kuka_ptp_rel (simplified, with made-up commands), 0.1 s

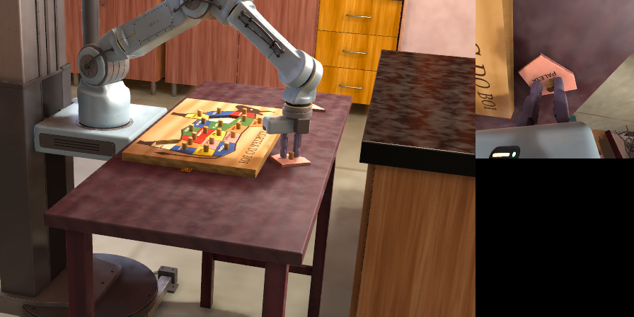R joints 20 52 -8 68 -12 71 12, 651 -256 26, 0 0 -100, 86 51 0, 20. Torso joints 467. Base. Camera 846 -1803 575, -20 92 -35, 97 23 5

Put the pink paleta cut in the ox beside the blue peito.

PTP_REL {A1 0.01, A2 -0.02, A3 0.00, A4 -0.01, A5 -0.02, A6 0.06, A7 -0.03}
GRIP(9.2)
